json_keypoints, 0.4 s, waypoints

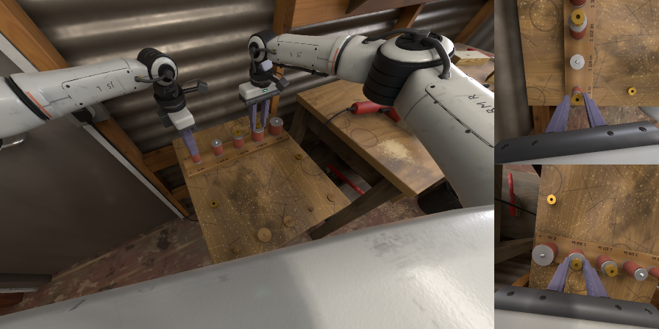R 608 -157 847, -1 0 -100, -31 95 0, 34. L 542 94 849, 0 0 -100, -91 -40 0, 34. Base. Head -12 55. Camera 141 -15 1275, 56 -12 -82, -21 -98 0
{"right": {"points": [608.3, -156.5, 967.2, 615.9, -182.3, 847.2, 599.2, -130.9, 847.2]}, "left": {"points": [541.7, 93.6, 969.0, 517.1, 83.1, 848.9, 566.6, 105.0, 849.1]}, "base": [0.0, 0.0, 0.000], "head": [-0.209, 0.958]}

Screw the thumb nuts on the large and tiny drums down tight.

{"right": {"points": [608.5, -156.6, 967.0, 613.0, -172.9, 847.0, 602.6, -140.6, 847.0]}, "left": {"points": [541.1, 93.3, 969.0, 525.6, 86.9, 848.9, 556.9, 100.6, 849.0]}, "head": [-0.211, 0.958]}
